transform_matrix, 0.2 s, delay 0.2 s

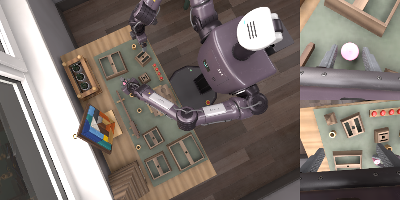R 376 -349 263, 0 0 -100, 0 100 0, 110. L 564 -216 49, 22 -53 -82, -92 -38 0, 52. Base. Camera 520 84 1191, -5 -11 -99, -90 44 0
right matrix: -1.000 0.001 -0.002 0.376 0.001 1.000 0.001 -0.349 0.002 0.001 -1.000 0.263; gripper: 0.110
left matrix: 0.313 -0.924 0.222 0.564 -0.756 -0.383 -0.531 -0.216 0.575 -0.002 -0.818 0.049; gripper: 0.052
base: 0.000 0.000 0.000

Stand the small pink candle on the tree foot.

right matrix: -1.000 0.001 -0.001 0.376 0.001 1.000 0.001 -0.349 0.001 0.001 -1.000 0.263
left matrix: 0.312 -0.924 0.223 0.564 -0.756 -0.384 -0.531 -0.216 0.575 -0.003 -0.818 0.049; gripper: 0.028
